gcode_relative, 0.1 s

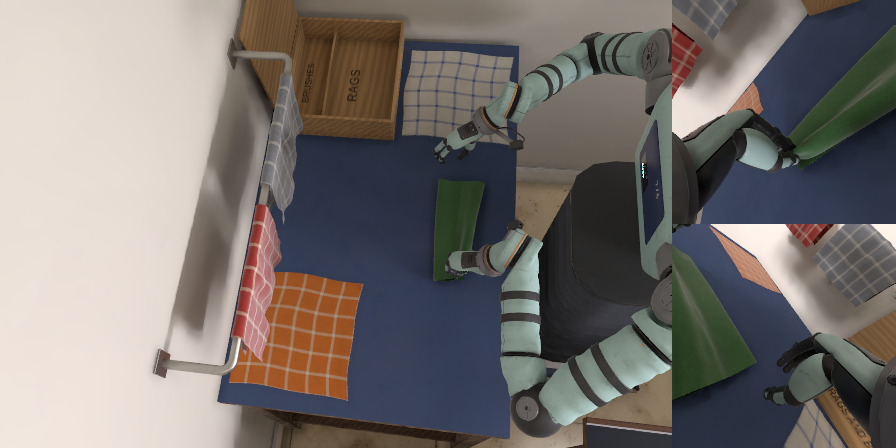R 439 -173 59, 16 7 -99, 93 34 17, 32, tips 12 17 105, 17 62 106, 4 62 106. L 407 97 48, 0 0 -100, -100 0 0, 0, tips 13 -30 105, 19 -41 105, 4 -40 105. Base. Camera 506 538 1364, 13 -37 -92, -99 -12 -9

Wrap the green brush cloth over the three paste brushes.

T1 G91 G1 X-7.9 Y6.0 Z-1.4 A-0.3 B1.5 C-3.2 S32.1
T2 G91 G1 X0.0 Y0.3 Z0.0
